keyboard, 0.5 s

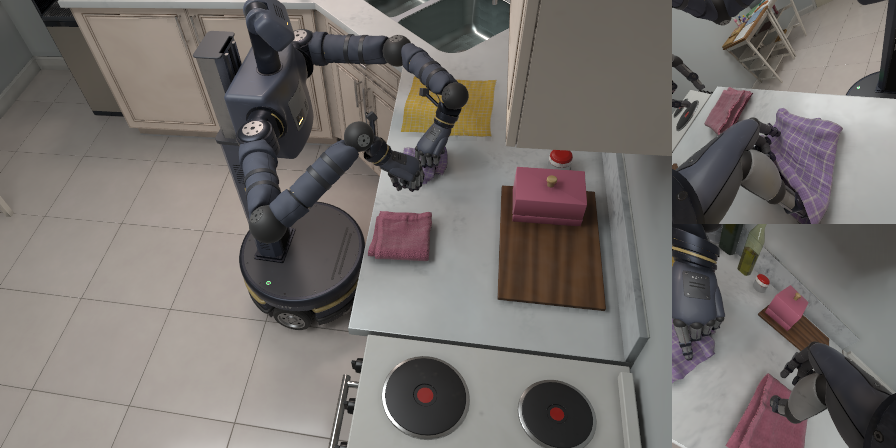R 62 1154 1067, 5 100 0, 99 -5 -13, 17, tips 15 24 124, 15 69 125, 6 43 74, -9 40 66, -21 39 60. L 136 1269 1265, 6 100 5, 74 -8 66, 73, tips 15 13 123, 15 -107 123, 6 -44 75, -10 -40 66, -21 -39 60. Base. Camera 2196, -9 77 64, 99 11 0

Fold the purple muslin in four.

R> x1 L> d5 f2 w4 k1 j1 x1 index 2 1 0
